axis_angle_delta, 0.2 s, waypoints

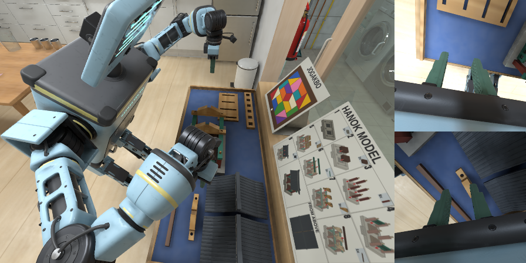R 475 -190 947, 0 0 -100, 97 -23 0, 32. L 402 363 1033, 0 0 -100, 15 -99 0, 39. Base. Camera 549 -438 1506, -18 62 -76, 96 27 -1

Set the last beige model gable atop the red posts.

right position: 0.2 -3.1 -1.1; rotation: 0.00 0.00 1.00 9.5
left position: 0.0 0.0 0.0
base: 0.0 0.0 0.0
